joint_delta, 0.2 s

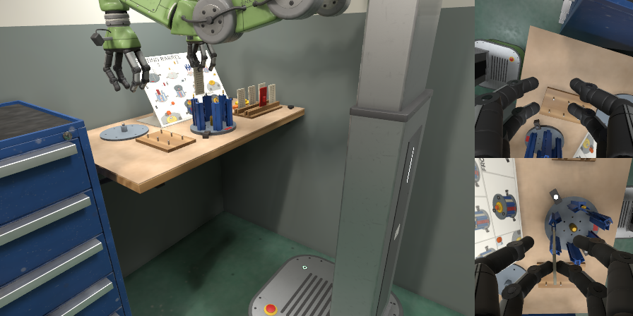R joints -12 19 58 27 131 133 -36, 602 -81 1029, 0 0 -100, -100 0 0, 48, tips 18 -32 147, 18 32 146, -18 8 145, -18 -7 145. L joints 15 -12 75 52 68 -157 -114, 487 310 1036, -1 0 -100, 97 24 -1, 38, tips 18 27 146, 18 -27 146, -18 -26 146, -18 27 147. Torso joints 810. Base. Camera -286 790 1179, 59 -71 -40, -78 -63 -4

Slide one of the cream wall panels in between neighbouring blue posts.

R502501494493517479517499t500500500i500500500m500491496r500509496 L500500499500500501500501t500500500i500500500m500500500r500500500 B500500500
